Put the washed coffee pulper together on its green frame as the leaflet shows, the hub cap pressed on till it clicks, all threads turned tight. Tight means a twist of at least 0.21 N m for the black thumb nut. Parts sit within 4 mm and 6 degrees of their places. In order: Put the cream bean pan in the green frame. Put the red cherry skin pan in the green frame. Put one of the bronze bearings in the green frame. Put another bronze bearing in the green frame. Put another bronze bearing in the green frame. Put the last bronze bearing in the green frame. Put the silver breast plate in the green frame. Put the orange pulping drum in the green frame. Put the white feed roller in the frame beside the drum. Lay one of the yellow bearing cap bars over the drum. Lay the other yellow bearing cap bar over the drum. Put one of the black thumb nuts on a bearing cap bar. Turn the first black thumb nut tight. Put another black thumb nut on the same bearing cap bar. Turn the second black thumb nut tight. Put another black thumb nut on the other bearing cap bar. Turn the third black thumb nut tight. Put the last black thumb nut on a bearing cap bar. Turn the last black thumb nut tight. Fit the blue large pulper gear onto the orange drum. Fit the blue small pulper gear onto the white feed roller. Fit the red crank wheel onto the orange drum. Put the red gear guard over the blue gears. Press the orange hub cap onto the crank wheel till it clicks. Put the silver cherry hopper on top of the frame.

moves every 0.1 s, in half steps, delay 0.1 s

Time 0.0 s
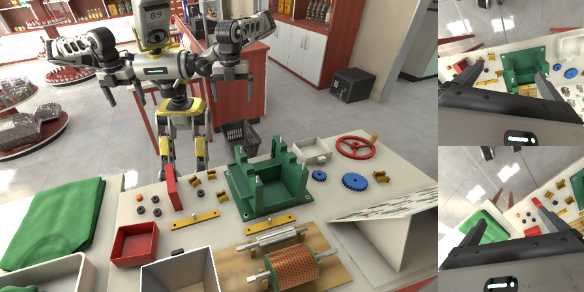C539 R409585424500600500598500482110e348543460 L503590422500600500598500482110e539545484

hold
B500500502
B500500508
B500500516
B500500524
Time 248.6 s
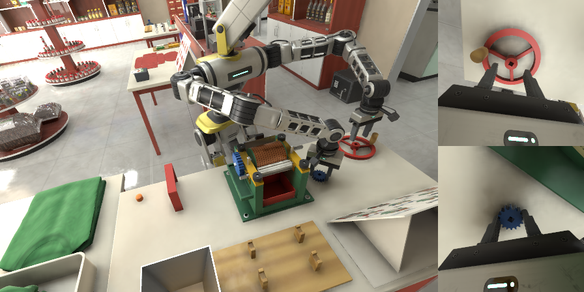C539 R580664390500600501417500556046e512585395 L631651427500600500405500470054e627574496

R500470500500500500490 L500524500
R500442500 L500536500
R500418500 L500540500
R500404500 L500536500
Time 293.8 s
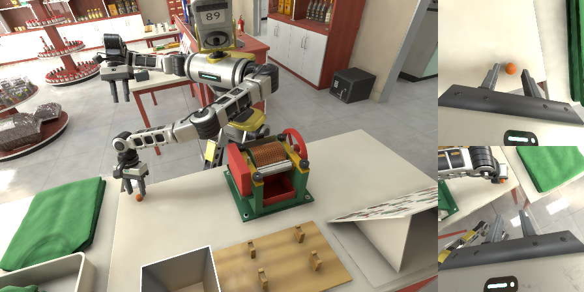C539 R395589440498586450400500504035e376575529 L404658380493597475404500527047e479593394

L498524501
L498520501
L500514500
L502508499
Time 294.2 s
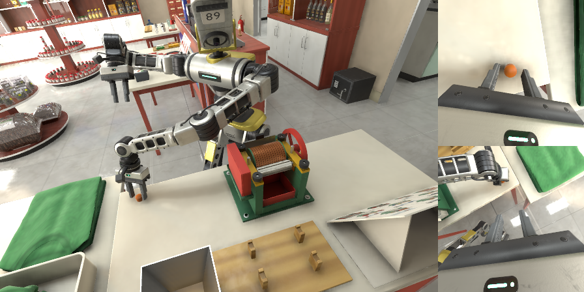C539 R395589440498586450400500504035e376575529 L403663381493597475404500527047e478596396

hold
L500500500
hold
L500498500500500500460
L500500500500500500460
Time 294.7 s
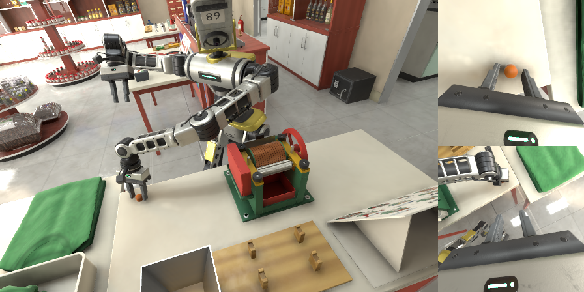C539 R395589440498586450400500504035e376575529 L404663380493597475404500527047e478597396

L500500500501500502460
L500500500500500500475
L500500500500500500500
hold
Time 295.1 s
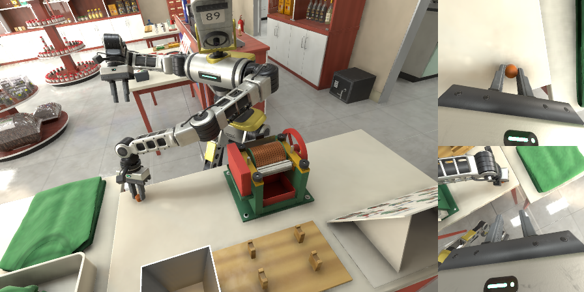C539 R395589440498586450400500504035e376575529 L404663381493597475404500527025e478597396

L500488500
L500466500
L511442498
L526422495
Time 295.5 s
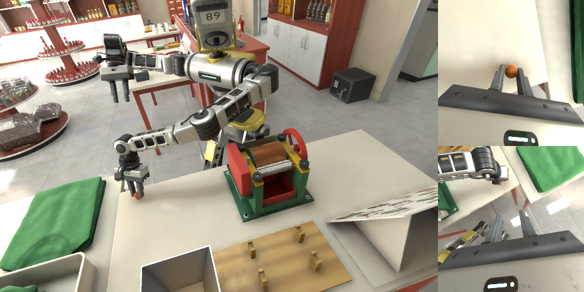C539 R395589440498586450400500504035e376575529 L404658381493597475404500527025e479595395

L544412490
L560414490
L570418490
L572418489
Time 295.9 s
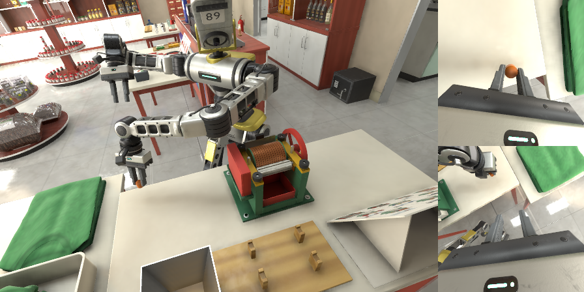C539 R395589440498586450400500504035e376575529 L416637378492596475404499527025e492583381

L572418489
L572420489
L572420489
L572418489
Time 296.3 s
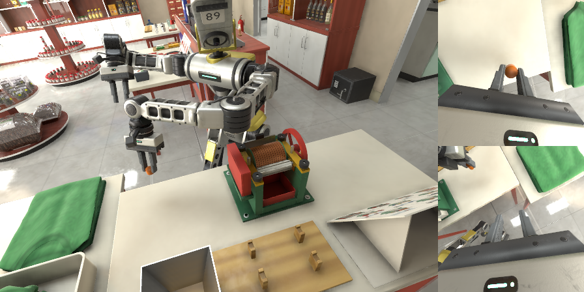C539 R395589440498586450400500504035e376575529 L432619376492596475404499527025e506574374

L571420487
L569422488e557458489
L558432491e554452496
L543450493e540460500
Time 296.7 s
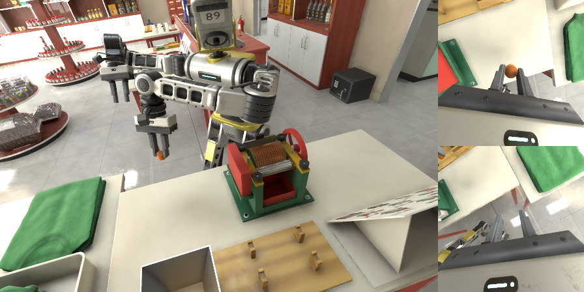C539 R395589440498586450400500504035e376575529 L445604374492596475404499527025e516568371

L526472495e524478501
L511488498
L502498499
hold
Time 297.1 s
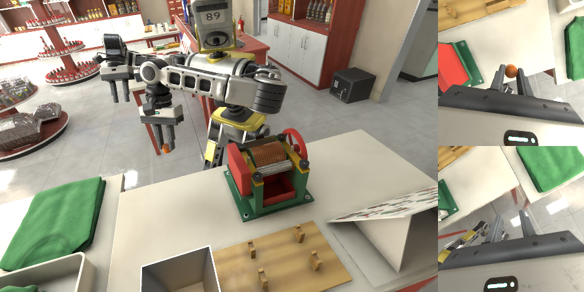C539 R395589440498586450400500504035e376575529 L450599373493597475404500527025e523562371

hold
B500500503
B500500510
B500500521
B500500532
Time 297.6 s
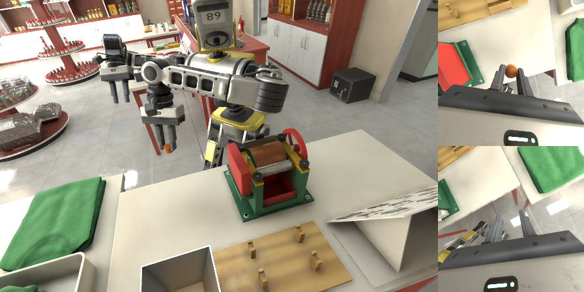C539 R396589438499586450400500502035e375575527 L452599372493597475403500525025e524562372

R502500499 L502500499 B500500543
B500500552
R502500499 L502500499 B500500559
B500500566
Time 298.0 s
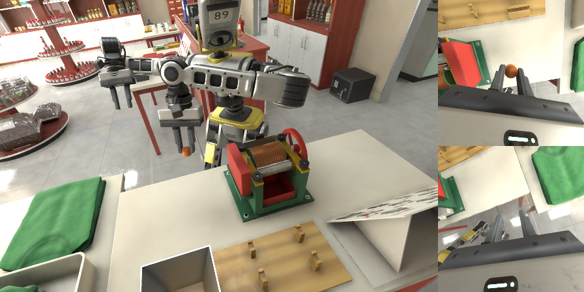C539 R404589424506586450401500488035e371575511 L469599367497597474401500511025e538562375

B500500571
R501500497 L503500501 B500500575
B500500577
B500500577
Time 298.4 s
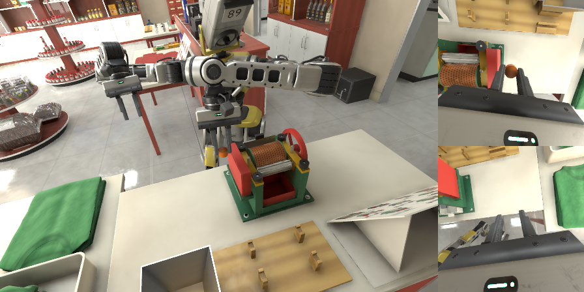C539 R423589402519586453407500463035e369575475 L500599363503597474401500486025e567562390

B500500576
B500500573
B500500569
B500500563
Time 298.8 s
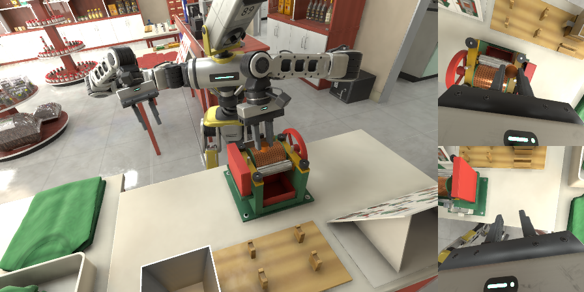C539 R444589387529587459418500443035e375575446 L528599366509597476407499464025e587562408

R498500501 B500500555
L497500499 B500500546
R498500501 B500500537
B500500527
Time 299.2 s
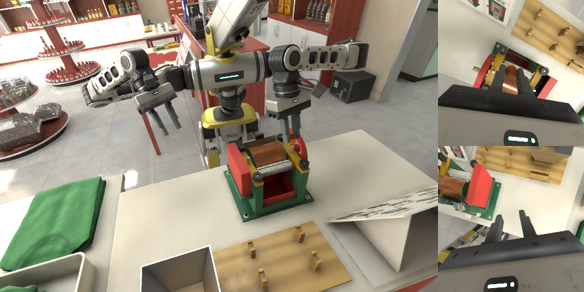C539 R459589380534587463427500432035e382575428 L544599372512597477413499451025e597562422

R498500501 B500500516
L497500499
hold
hold
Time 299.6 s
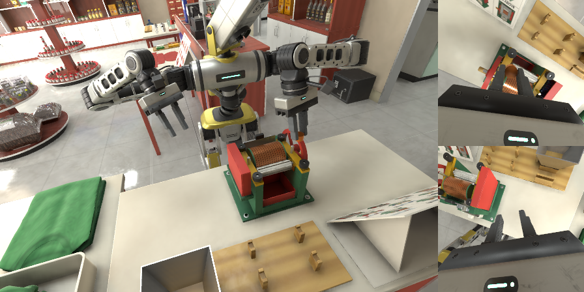C539 R461589379535586464429500430035e384575425 L547599373513597478414500448025e599562424

hold
R500508486499494506493 L505502504498500508500
R499516469499488510500 L509502511497500517500
R501526454498484516500 L515504516496498524500
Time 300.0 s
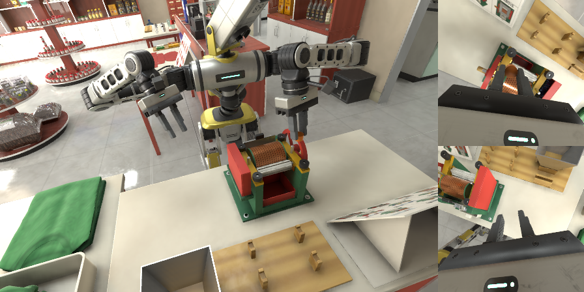C539 R461590376534587465431498428028e384575424 L548599373509597477414496448025e600563425

R499534441496478519500 L518506520495498532500
R500538433495476522500 L520506523494498535500
R499538429496474524500 L523506524494498535500
R497538430496474524500 L521506522492498536500
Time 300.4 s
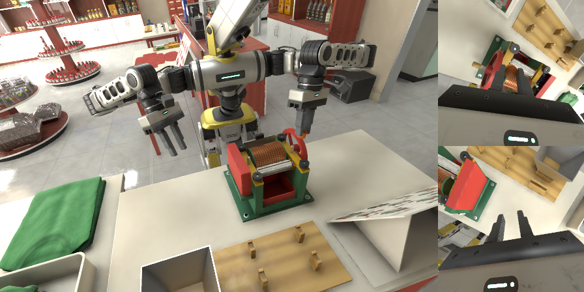C539 R461598363526591468445487417028e389576417 L552600378487595473419474448025e612569434

R497538430494474523500 L520506523494498538500
R499538429494474523500 L520506523494498538500
R498538427495474525500 L521506522492498536500
R498536427495476525500 L524510522494500535500
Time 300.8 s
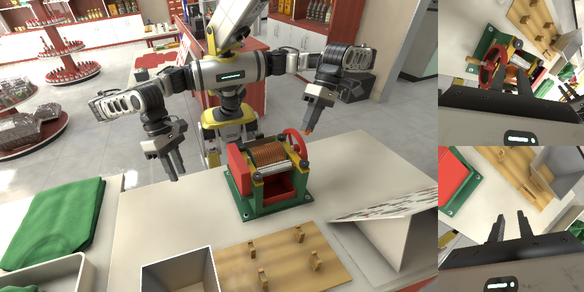C539 R461607346514594470469475408028e400578406 L557602384459584466433446449025e625579453

R496536428495476522500 L523514524494500535500
R498536427495474522500 L523520524494498538500
R498536427494474523500 L523524524494498538500
R498536427494474523500 L523530524492498536500
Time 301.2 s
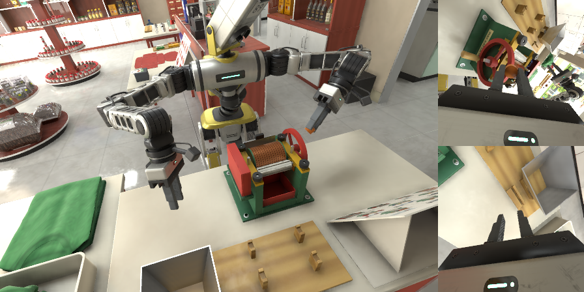C539 R460615330504595469492469405028e411579399 L562606389437568462451428452025e630584472

R498536427494474523500 L523534524492498536500
R499534429495476522500 L525538524494500535500
R500532433495478522500 L527538523494500535500
R501524450497482517500 L527538523492498536500
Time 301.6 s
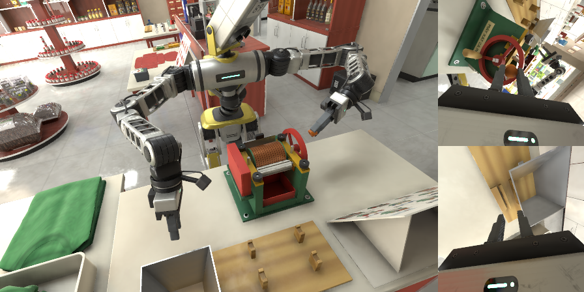C539 R460622316495594467513467406028e421579395 L567613393424550458470416455025e631584484

R499516465497486509500 L524540522492498536500
R500506481496494505500 L518540520492498536500
L509538513494498535500
L491532501494498528500
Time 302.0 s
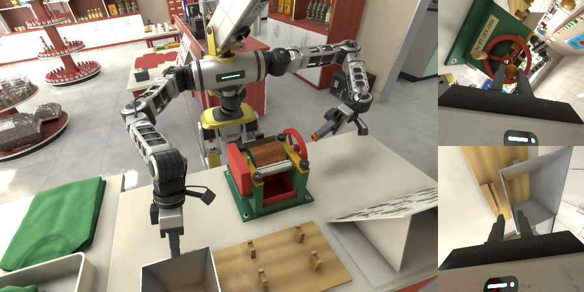C539 R460625310491593464523467408028e430580392 L572623398414522454498409459025e630584489

L473528491495498522500
L464520485497500514500
L464510485497500507500
R500500500 L478504488
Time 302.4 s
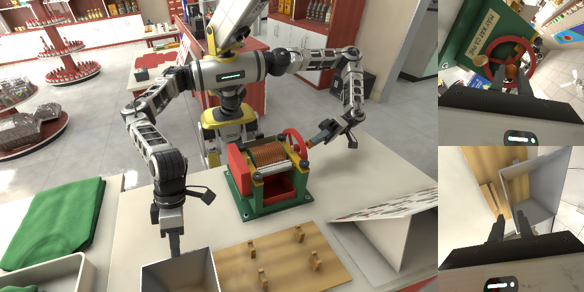C539 R460625310491593464522467408028e429580392 L566627396412511453509408462025e630588485

L492500495
hold
hold
L498500501
L494500499
